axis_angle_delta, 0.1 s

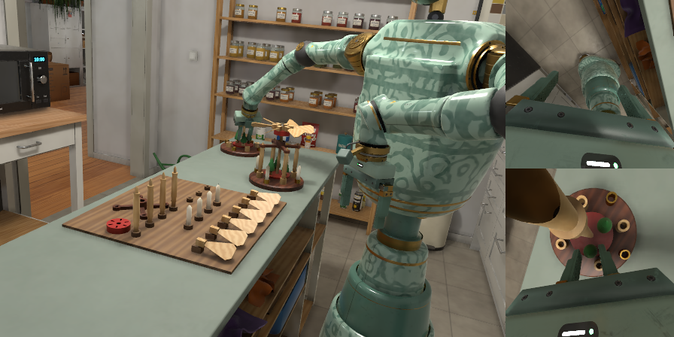R 174 -813 72, -6 -36 -93, -99 15 0, 32. L 298 163 160, -1 0 -100, 0 -100 0, 110. Base. Camera 879 836 504, -40 -86 -30, -92 39 10

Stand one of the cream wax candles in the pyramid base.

right position: 0.6 0.7 3.2; rotation: 0.15 0.02 0.99 1.5
left position: 0.0 0.0 0.0
